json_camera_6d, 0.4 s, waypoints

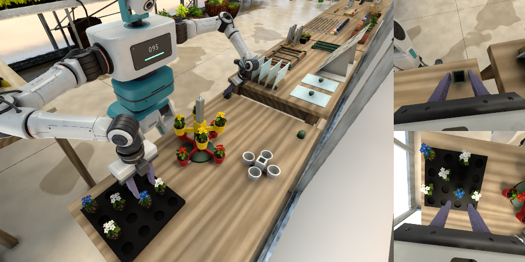R -172 184 646, 0 72 69, 65 -53 55, 53. L 200 -255 1291, -38 40 84, 66 -52 55, 54. Base. Camera 749, 0 -72 -69
{"right": {"position": [-0.172, 0.184, 0.646], "rotation": [-0.764, -0.447, 0.466, 0.645, -0.531, 0.549], "gripper": 0.053}, "left": {"position": [0.200, -0.255, 1.291], "rotation": [-0.650, -0.758, 0.064, 0.659, -0.518, 0.546], "gripper": 0.054}, "base": [0.000, 0.000, 0.000]}

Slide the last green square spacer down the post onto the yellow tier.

{"right": {"position": [-0.172, 0.184, 0.647], "rotation": [-0.764, -0.446, 0.466, 0.645, -0.531, 0.550], "gripper": 0.053}, "left": {"position": [0.200, -0.255, 1.291], "rotation": [-0.649, -0.758, 0.065, 0.659, -0.518, 0.546], "gripper": 0.014}, "base": [0.000, 0.000, 0.000]}
